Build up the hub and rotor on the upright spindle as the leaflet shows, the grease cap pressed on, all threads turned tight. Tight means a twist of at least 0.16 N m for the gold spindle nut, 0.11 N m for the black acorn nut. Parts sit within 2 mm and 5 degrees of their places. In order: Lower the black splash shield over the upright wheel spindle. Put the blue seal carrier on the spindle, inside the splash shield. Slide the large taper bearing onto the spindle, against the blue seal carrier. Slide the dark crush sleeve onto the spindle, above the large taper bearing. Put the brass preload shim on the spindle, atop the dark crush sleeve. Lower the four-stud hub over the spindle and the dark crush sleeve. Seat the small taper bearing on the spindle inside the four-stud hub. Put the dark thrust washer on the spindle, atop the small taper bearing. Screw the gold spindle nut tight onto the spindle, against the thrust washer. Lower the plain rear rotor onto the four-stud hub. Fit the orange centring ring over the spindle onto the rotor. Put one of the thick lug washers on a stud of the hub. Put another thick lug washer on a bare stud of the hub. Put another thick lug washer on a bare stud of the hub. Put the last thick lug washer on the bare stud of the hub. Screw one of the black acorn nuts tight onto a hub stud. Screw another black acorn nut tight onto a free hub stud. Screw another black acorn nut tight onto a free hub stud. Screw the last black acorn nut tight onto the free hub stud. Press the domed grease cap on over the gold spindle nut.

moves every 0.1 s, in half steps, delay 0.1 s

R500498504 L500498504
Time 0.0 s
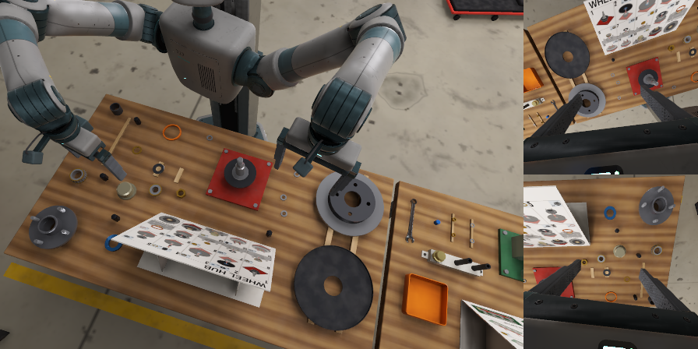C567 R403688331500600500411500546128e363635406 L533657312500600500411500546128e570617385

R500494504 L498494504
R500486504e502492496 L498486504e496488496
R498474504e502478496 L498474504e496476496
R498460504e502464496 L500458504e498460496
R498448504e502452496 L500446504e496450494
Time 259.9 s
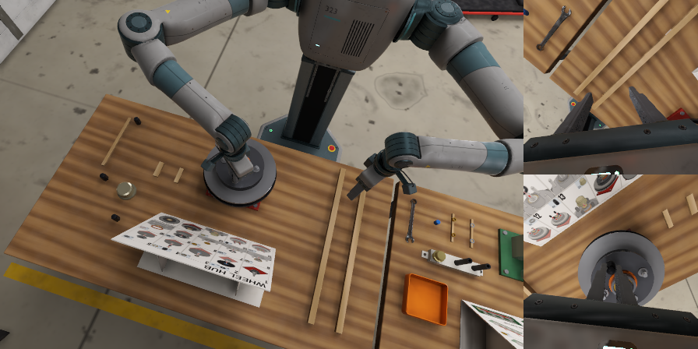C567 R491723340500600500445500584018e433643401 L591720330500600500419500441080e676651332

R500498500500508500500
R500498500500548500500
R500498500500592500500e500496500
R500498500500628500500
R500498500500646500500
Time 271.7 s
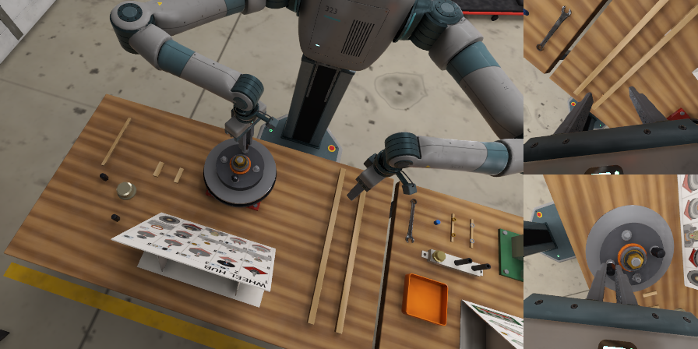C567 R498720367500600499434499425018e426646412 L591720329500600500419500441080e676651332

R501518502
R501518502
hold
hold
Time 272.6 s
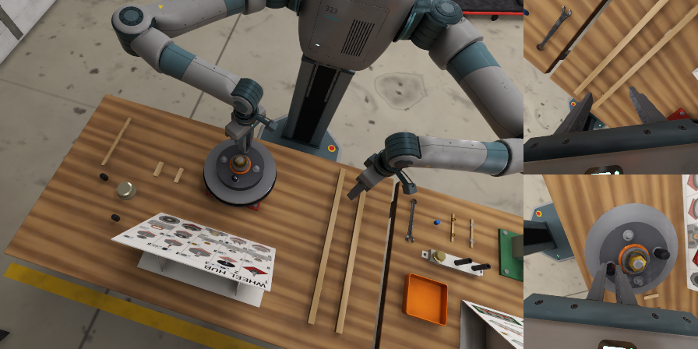C567 R499723367500600500434500425018e426647411 L591720330500600500419500441080e676651332

R501502502500590500500e501504498
R501502502500626500500
R501500502498644501500
R501500502498650501500
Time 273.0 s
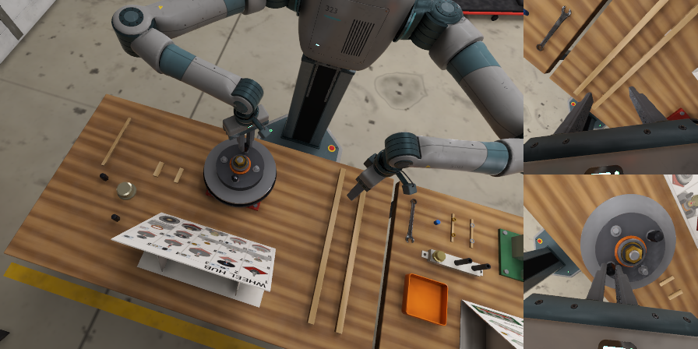C567 R499724367500600500408500461018e426648411 L591720329500600500419500441080e676651332

R501500502500652500500e501510498
R501500502500654500500
R501500502500654500500e501504498
R501500502500654500500
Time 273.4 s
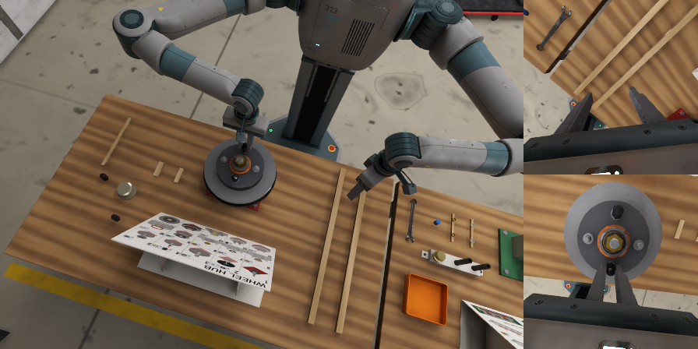C567 R498724367499600500413500550018e427649411 L591720329500600500419500441080e676651332

R501500502500652500500
R501500502500654500500
R501500502500654500500e503508497
R501500502500654500500
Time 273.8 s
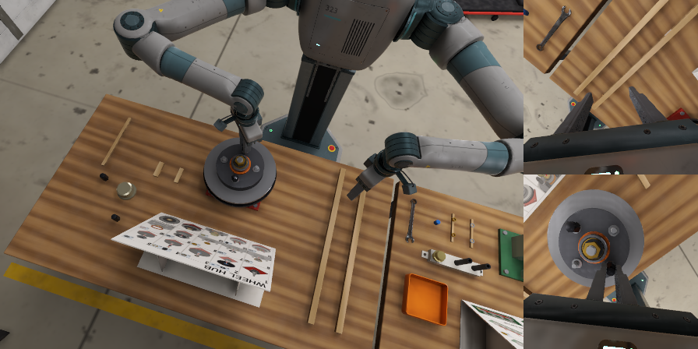C567 R498724367499600500468500595018e427650411 L591720329500600500419500441080e676651332

R501500502500652500500
R501500502500652500500e500506500
R501500502500652500500
R501500502500654500500
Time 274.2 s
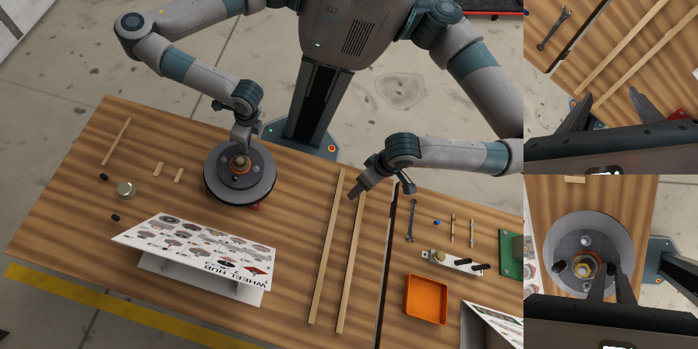C567 R498724367500600501556500583018e426652411 L591720329500600500419500441080e676651332

R501500502500654500500
R501500502500654500500e502508499
R501500502500652500500
R501500502500652500500
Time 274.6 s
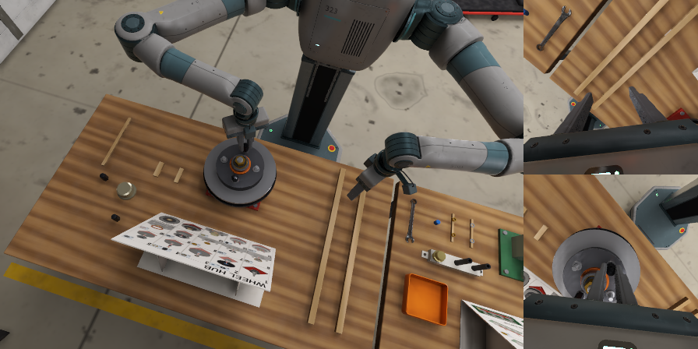C567 R499724367500600501599500515018e426653412 L591720329500600500419500441080e676651332

R502500501500652500500e500508500
R502500501500654500500
R502500501500654500500
R501500502500654500500e500504500
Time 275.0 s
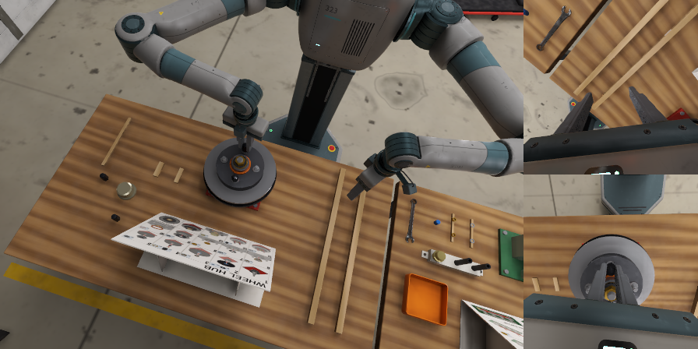C567 R499724367501600500578500438018e426654412 L591720329500600500419500441080e676651332

R501500502499652498500
R501500502499652498500
R501500502500646500500
R501500502500608500500
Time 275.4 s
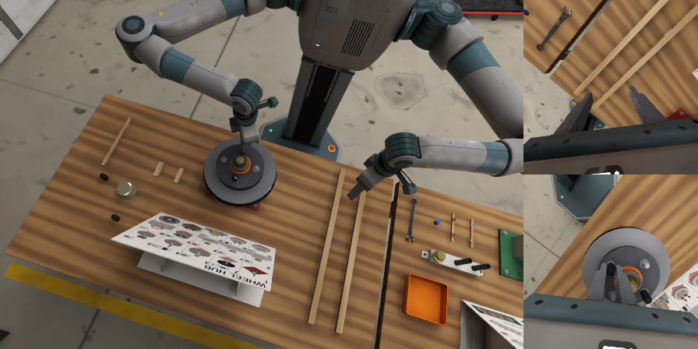C567 R499724367501600500508500400018e426655412 L591720329500600500419500441080e676651332

hold
hold
hold
hold
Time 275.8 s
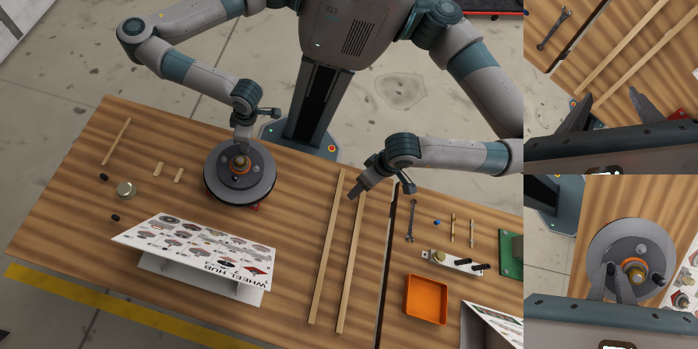C567 R499724367500600500482500402018e426656412 L591720329500600500419500441080e676651332

hold
R501500502500502500510
hold
hold
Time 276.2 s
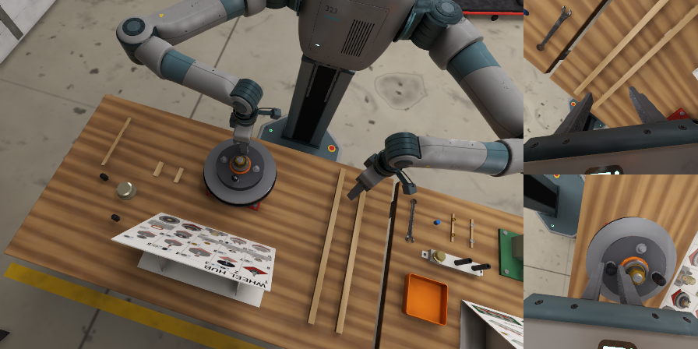C567 R498724367500600500481500402028e426656412 L591720329500600500419500441080e676651332

hold
R502498501500492500500
R502498501500454500500e499494498
R501498502500412500500
R501496502500378500500
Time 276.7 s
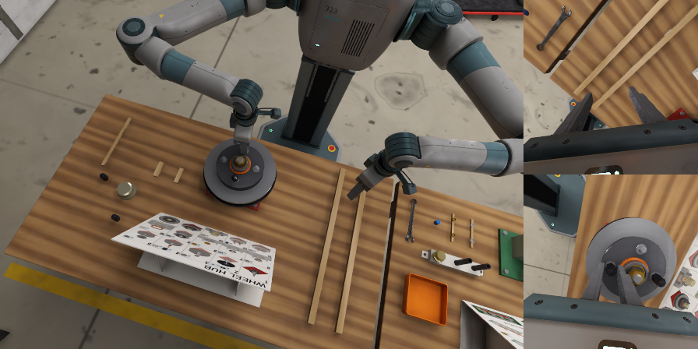C567 R499724367501600500486500401028e426656412 L591720329500600500419500441080e676651332

R501498502500360500500e499492498
R501498502499354498500
R501498502499352498500
R501498502499350498500e501492498
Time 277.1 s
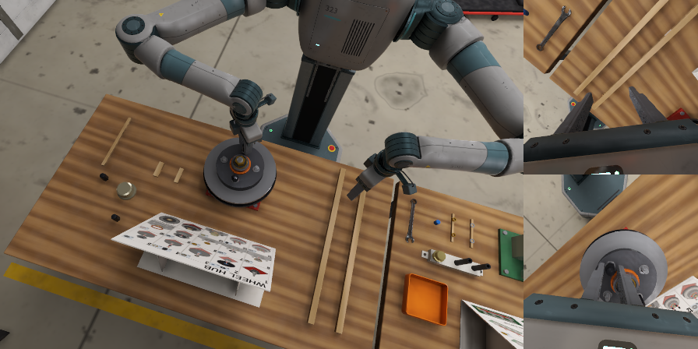C567 R499724367501600501561500420028e426655412 L591720329500600500419500441080e676651332

R501498502498350501500
R501498502498350501500
R501498504500350500500e501492496
R501498504500350500500
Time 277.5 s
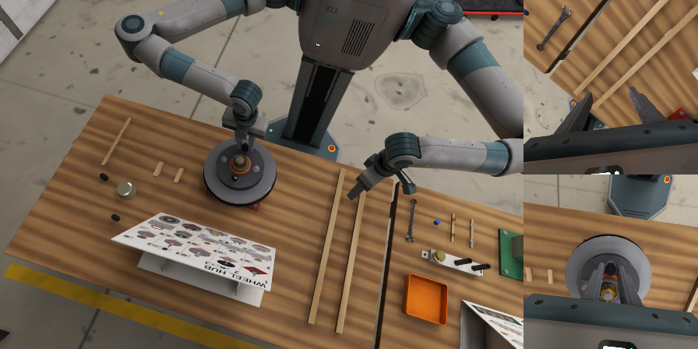C567 R499724367501600501598499479028e426654412 L591720329500600500419500441080e676651332

R501498502500350500500
R501496502500350500500e501488496
R501498502500350500500
R501498502500350500500
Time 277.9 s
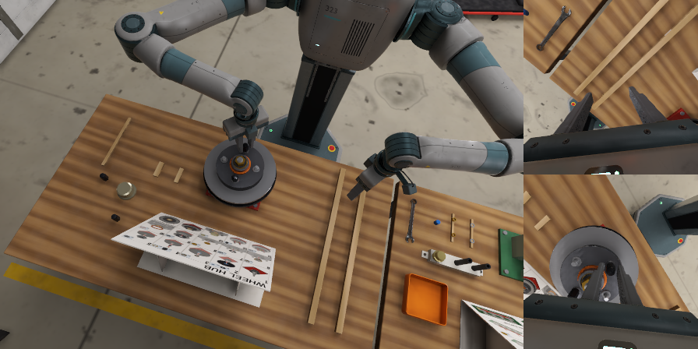C567 R499724367500600501577499564028e427652411 L591720329500600500419500441080e676651332

R501498502500350500500
R499498502500352500500e501490498
R499498502500352500500
R501498502500350500500
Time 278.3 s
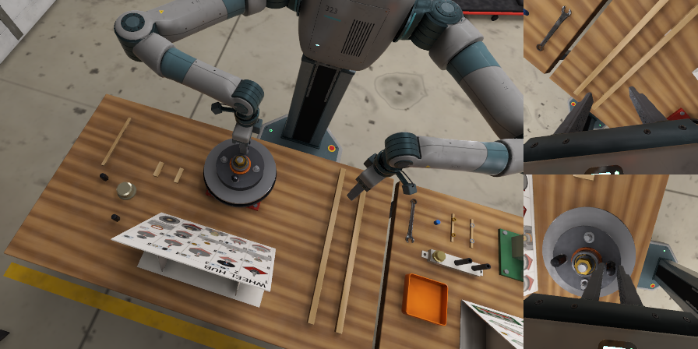C567 R499724367499600501507499600028e427650411 L591720329500600500419500441080e676651332

R501498502500350500500
R501498502500350500500
R501498502500350500500e500494500
R501498502500350500500
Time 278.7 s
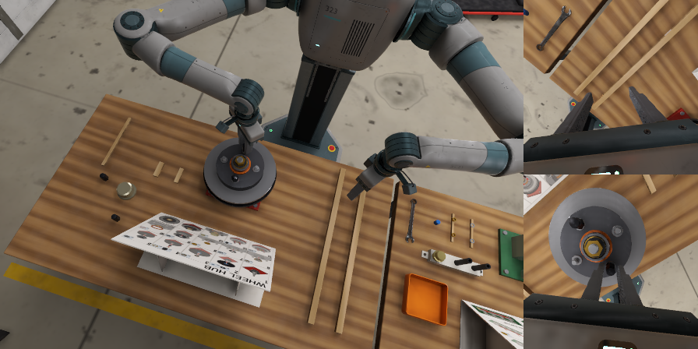C567 R498724367499600500433499574028e427650411 L591720329500600500419500441080e676651332

R501498502500350500500
R501498502500350500500e501488498
R501498502500358500500
R501498502500396500500
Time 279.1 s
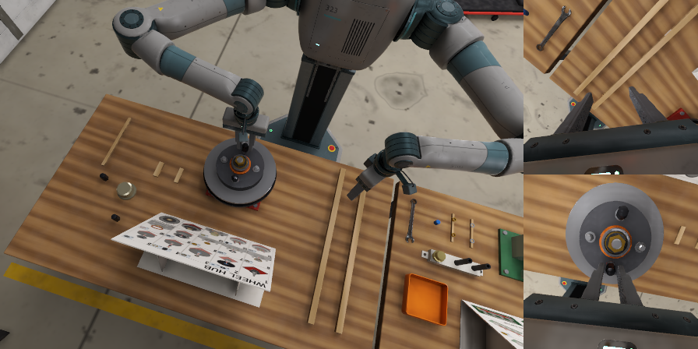C567 R498724367500600499400500503028e426648411 L591720329500600500419500441080e676651332

R501498502500440500500
R501498502
R501498502500490500472
hold
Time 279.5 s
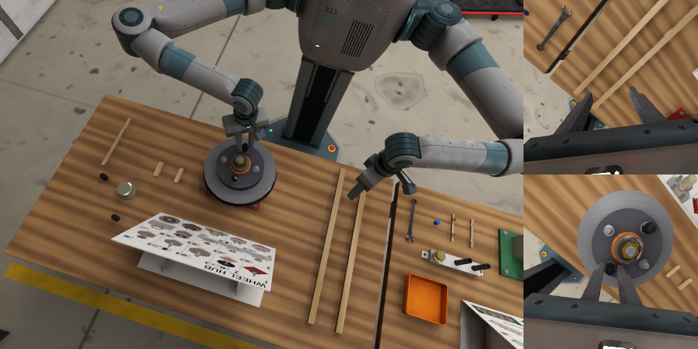C567 R498724367500600499405500468028e426648412 L591720329500600500419500441080e676651332

hold
hold
R501498502498508501500
R501498502498546501500
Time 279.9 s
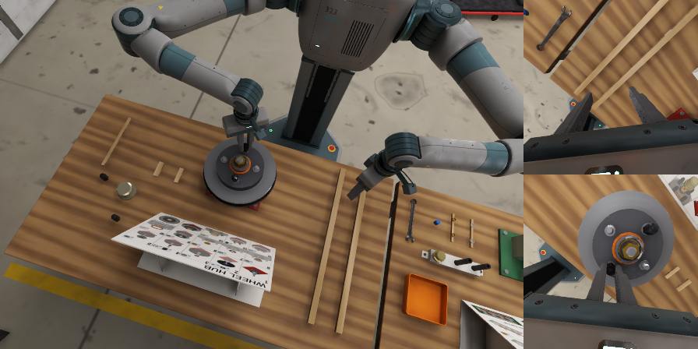C567 R499724367500600499405500468018e426648412 L591720329500600500419500441080e676651332

R501498502500588500500
R501498502500622500500
R501498502500640500500e505504494
R501498502500646500500
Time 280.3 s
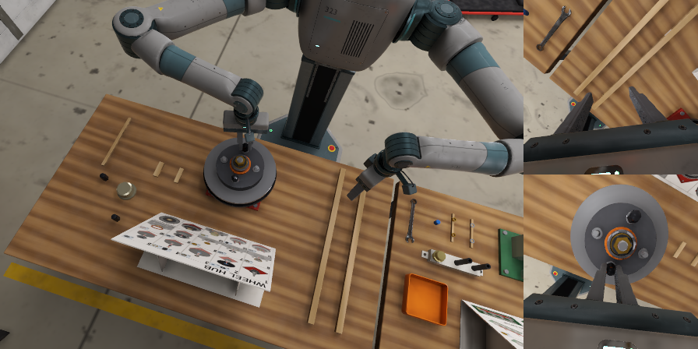C567 R498724367500600500402500521018e426649411 L591720329500600500419500441080e676651332

R501498502500648500500
R501498502500650500500
R501498502500650500500e501506498
R501498502500650500500
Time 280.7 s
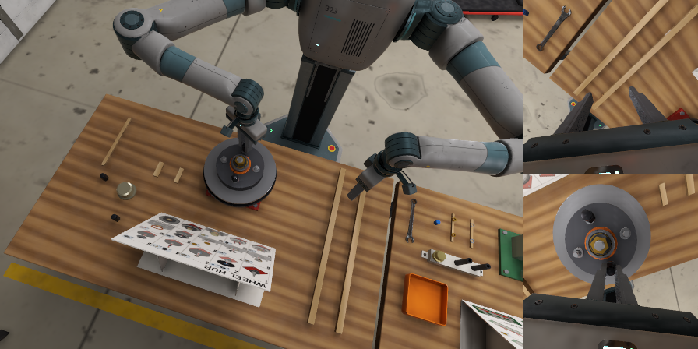C567 R498724367499600500447500585018e427650411 L591720329500600500419500441080e676651332

R501498502500650500500
R501498502500650500500
R501498502500650500500e503504497
R501498502500650500500
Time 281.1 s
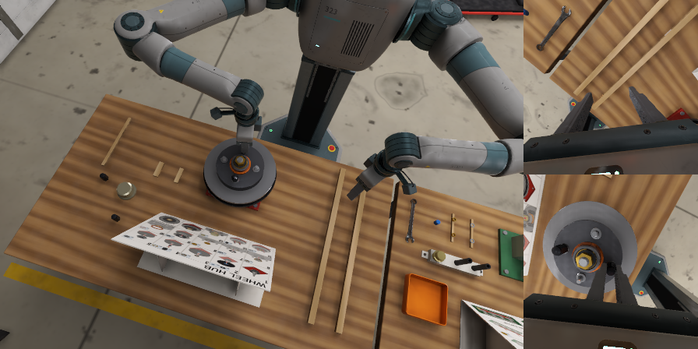C567 R498724367500600500525500597018e427651411 L591720329500600500419500441080e676651332

R501498502500650500500
R501498502500650500500
R501498502500650500500e502510499
R501498502500650500500
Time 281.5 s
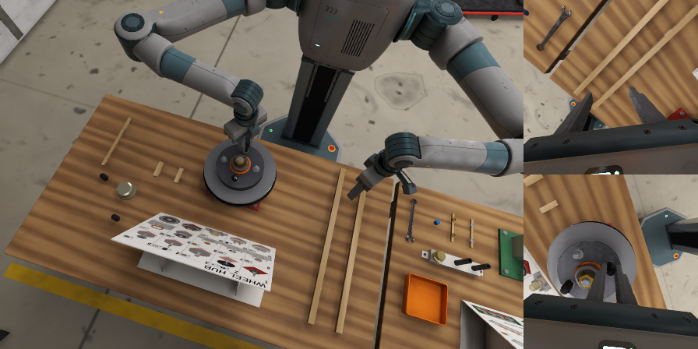C567 R498724367500600501582500558018e427652411 L591720329500600500419500441080e676651332

R501498502500650500500e502504499
R501498502500650500500
R501498502500650500500
R502498501500650500500e500510500
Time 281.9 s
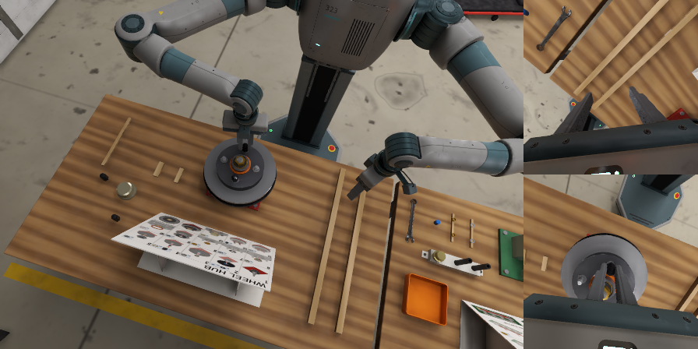C567 R498724367500600501596500471018e426653412 L591720329500600500419500441080e676650332

R502498501500650500500
R502498501500648500500e498504501
R501498502500648500500
R501498502500650500500
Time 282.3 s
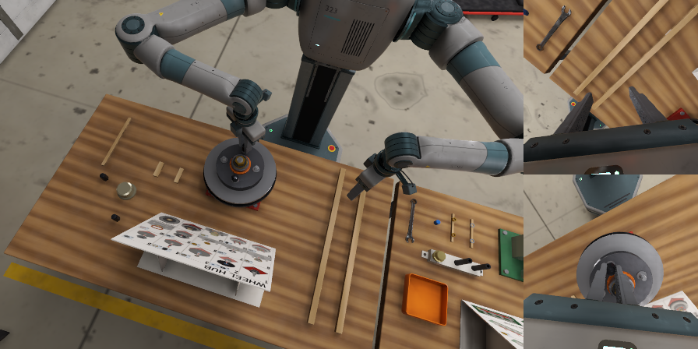C567 R499724367501600500546500411018e426655412 L591720329500600500419500441080e676651332

R501498502500642500500
R501498502500606500500
hold
hold
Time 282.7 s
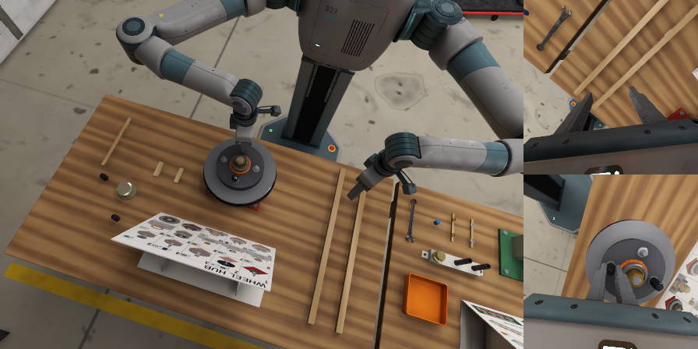C567 R499724367501600500485500401018e426656412 L591720329500600500419500441080e676651332

hold
hold
hold
R501498502498502501510
